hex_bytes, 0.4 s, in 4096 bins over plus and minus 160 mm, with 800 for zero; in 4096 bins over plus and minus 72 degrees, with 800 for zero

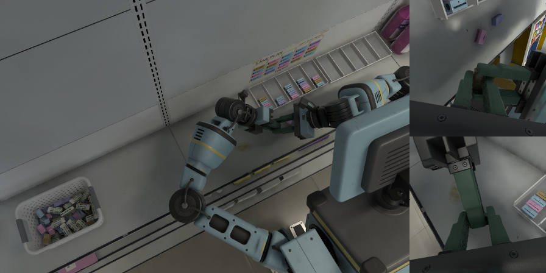R 253 1061 415, -76 65 4, 6 1 100, 28. L 246 1065 415, 77 64 -1, 64 -77 -4, 16. Base. Camera 2136, 1 94 34, 100 -1 0

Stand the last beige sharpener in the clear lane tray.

800800800800800800CAD7FA7FD7C18018007FFB88800800800
